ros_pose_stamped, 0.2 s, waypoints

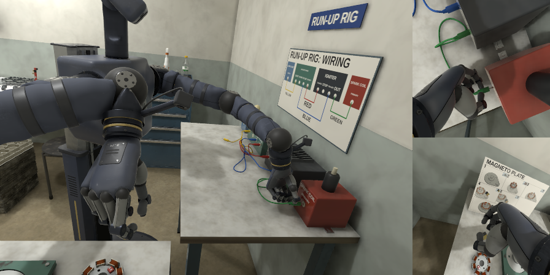R 401 -430 219, 25 5 -97, 18 -98 0, 11, tips 17 28 106, 17 66 107, 6 43 74, -10 40 66, -21 39 59. L 692 -8 44, 57 -48 -67, 29 -65 71, 0, tips 16 -35 106, 21 -56 109, 7 -45 63, -10 -43 56, -22 -42 51. Base. Camera 560 -678 494, -24 89 -38, 95 30 11
right_pose: {position: {x: 0.4007, y: -0.4296, z: 0.2188}, orientation: {x: -0.988, y: -0.088, z: -0.127, w: 0.011}}
right_gripper: {position: 0.0113}
right_thumb: {thumb_x: 0.0170, thumb_y: 0.0285, thumb_z: 0.1064}
right_index: {index_x: 0.0174, index_y: 0.0662, index_z: 0.1075}
right_middle: {middle_x: 0.0060, middle_y: 0.0433, middle_z: 0.0740}
right_ring: {ring_x: -0.0096, ring_y: 0.0401, ring_z: 0.0656}
right_little: {little_x: -0.0212, little_y: 0.0388, little_z: 0.0593}
left_pose: {position: {x: 0.6925, y: -0.0081, z: 0.0436}, orientation: {x: 0.879, y: 0.250, z: 0.226, w: 0.338}}
left_gripper: {position: 0.0002}
left_thumb: {thumb_x: 0.0157, thumb_y: -0.0354, thumb_z: 0.1059}
left_index: {index_x: 0.0214, index_y: -0.0564, index_z: 0.1092}
left_middle: {middle_x: 0.0067, middle_y: -0.0449, middle_z: 0.0628}
left_ring: {ring_x: -0.0101, ring_y: -0.0433, ring_z: 0.0559}
left_little: {little_x: -0.0218, little_y: -0.0418, little_z: 0.0510}
base: {forward: 0.0000, left: 0.0000, turn_left: 0.000}

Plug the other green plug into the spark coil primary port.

right_pose: {position: {x: 0.4006, y: -0.4299, z: 0.2186}, orientation: {x: -0.988, y: -0.088, z: -0.128, w: 0.011}}
right_gripper: {position: 0.0114}
right_index: {index_x: 0.0172, index_y: 0.0659, index_z: 0.1073}
right_middle: {middle_x: 0.0058, middle_y: 0.0436, middle_z: 0.0738}
right_ring: {ring_x: -0.0097, ring_y: 0.0401, ring_z: 0.0651}
right_little: {little_x: -0.0210, little_y: 0.0388, little_z: 0.0593}
left_pose: {position: {x: 0.6933, y: -0.0093, z: 0.0447}, orientation: {x: 0.879, y: 0.248, z: 0.226, w: 0.338}}
left_gripper: {position: 0.0000}
left_thumb: {thumb_x: 0.0201, thumb_y: -0.0500, thumb_z: 0.0981}
left_index: {index_x: 0.0223, index_y: -0.0393, index_z: 0.0961}
left_middle: {middle_x: 0.0067, middle_y: -0.0450, middle_z: 0.0628}
left_ring: {ring_x: -0.0102, ring_y: -0.0436, ring_z: 0.0556}
left_little: {little_x: -0.0214, little_y: -0.0418, little_z: 0.0510}
